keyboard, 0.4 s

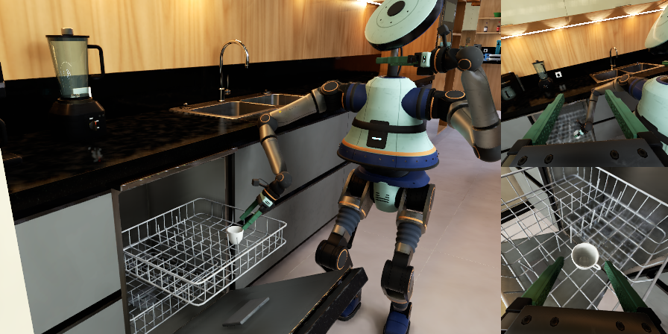R -19 687 1466, -67 74 -7, -10 0 99, 80. L 416 63 1274, -70 7 71, 71 10 70, 80. Camera 1288, 0 30 95, 100 -1 0

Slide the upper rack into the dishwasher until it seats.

R> d26 r29 w4
